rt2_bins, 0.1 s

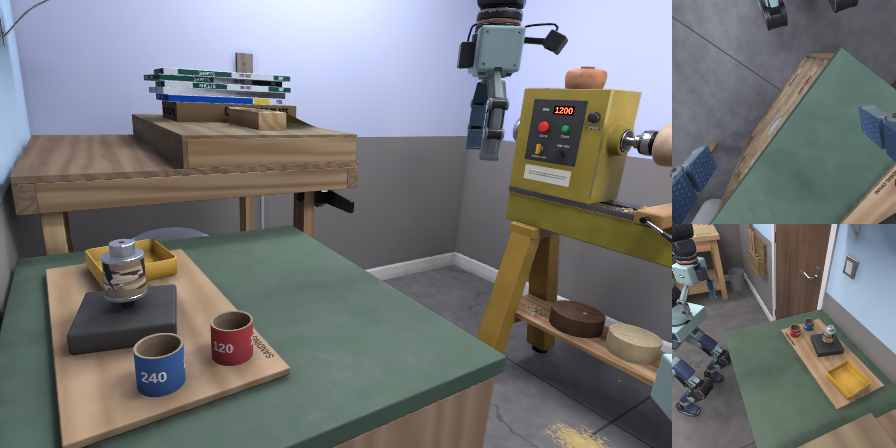R 396 -173 269, 0 0 -100, 0 100 0, 138. Base. Camera 521 547 347, 13 -95 -28, -99 -15 5

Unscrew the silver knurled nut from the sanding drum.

0 128 128 128 128 128 128 0 132 143 122
